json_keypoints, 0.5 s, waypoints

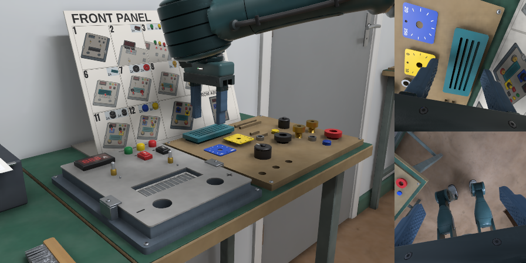R 412 -63 270, 0 0 -100, 0 -100 0, 110. L 455 441 53, 0 0 -100, 81 58 0, 64. Base. Camera -338 581 269, 94 -14 -30, -15 -99 -1
{"right": {"points": [412.2, -62.8, 389.8, 412.2, 2.1, 269.8, 412.1, -127.9, 269.9]}, "left": {"points": [455.3, 440.6, 173.0, 489.0, 464.9, 52.9, 420.8, 416.2, 53.2]}, "base": [0.0, 0.0, 0.000]}

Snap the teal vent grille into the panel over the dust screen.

{"right": {"points": [411.8, -62.7, 390.0, 411.8, 2.3, 270.0, 411.8, -127.7, 270.0]}, "left": {"points": [465.3, 436.9, 159.1, 499.2, 461.3, 39.0, 431.1, 412.6, 39.1]}, "base": [-0.1, -0.1, 0.000]}
